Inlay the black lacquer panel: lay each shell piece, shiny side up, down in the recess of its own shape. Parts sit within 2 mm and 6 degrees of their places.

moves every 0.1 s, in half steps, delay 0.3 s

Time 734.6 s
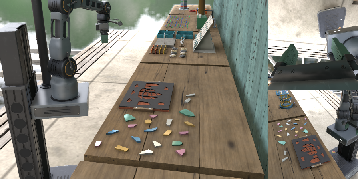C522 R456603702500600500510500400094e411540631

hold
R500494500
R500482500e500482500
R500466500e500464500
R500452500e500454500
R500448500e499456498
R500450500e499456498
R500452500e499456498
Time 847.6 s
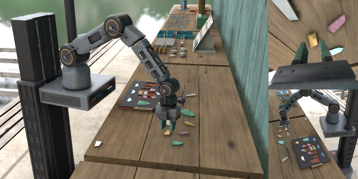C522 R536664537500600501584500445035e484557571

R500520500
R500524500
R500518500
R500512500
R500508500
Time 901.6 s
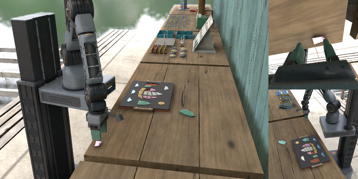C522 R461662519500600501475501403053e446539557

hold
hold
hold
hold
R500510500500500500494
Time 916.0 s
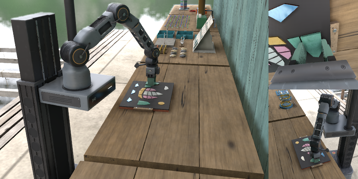C522 R528666680500600500526500597044e480554647

R500500500500500500510
R500500500500500500508
hold
hold
hold
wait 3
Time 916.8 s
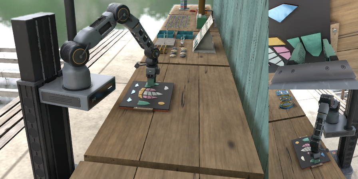C522 R528666680500600500526500597052e481555647

R499492498
R499482498
R496464498
R494448494500500500540
R485428488500500500540
R477416481498500501540
R466410476498500501540
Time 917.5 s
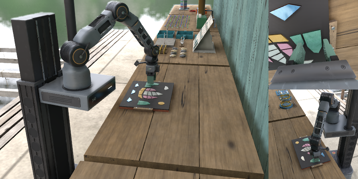C522 R527659680501600500526500597052e478550645

R460416473500500500540
R463434474501500502532
R470452478
R481470484
R487480490
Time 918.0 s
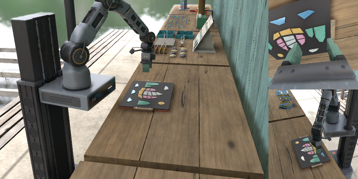C522 R520640675501600500526500597076e468537637

hold
hold
R500500500
hold
hold
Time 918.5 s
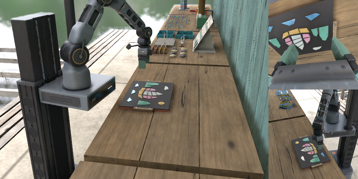C522 R516634672500600500526500597094e462531633

hold
hold
hold
hold
hold
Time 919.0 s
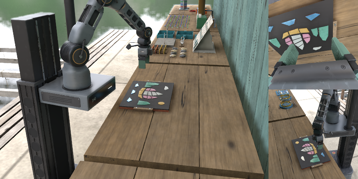C522 R516634672500600500526500597094e462531633

hold
hold
hold
hold
hold
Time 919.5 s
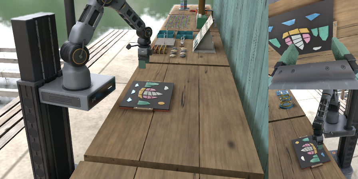C522 R516634672500600500526500597094e462531633

done
